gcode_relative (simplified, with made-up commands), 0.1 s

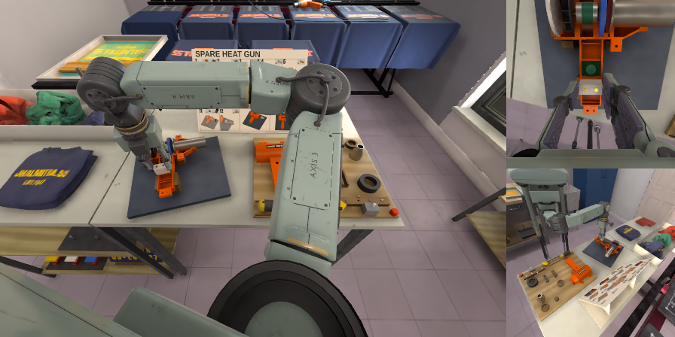R 484 401 123, 13 11 -99, 58 -82 -1, 36. Base. Head 20 50. Camera 228 26 535, 60 22 -77, 34 -94 0

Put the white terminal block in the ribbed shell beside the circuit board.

G91 G1 X-0.2 Y0.4 Z-3.4 A-0.8 B1.0 C0.0 S32.4
